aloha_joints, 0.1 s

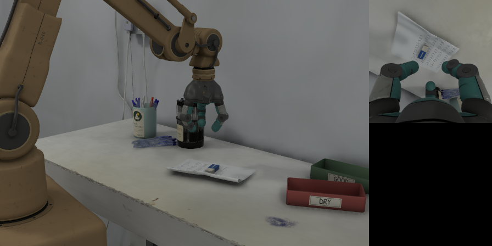R joints -1 23 125 0 90 -116, 547 8 142, 0 0 -100, -45 89 0, 50, tips 0 -36 119, 30 18 119, -31 18 120. Torso joints 44. Camera -186 -910 447, 57 78 -25, 81 -59 0
[-0.015, 0.404, 2.188, 0.002, 1.572, -2.020, 0.38, 0.000, -0.036, 0.119, 0.030, 0.018, 0.119, -0.031, 0.018, 0.120, 0.044]

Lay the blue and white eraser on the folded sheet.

done
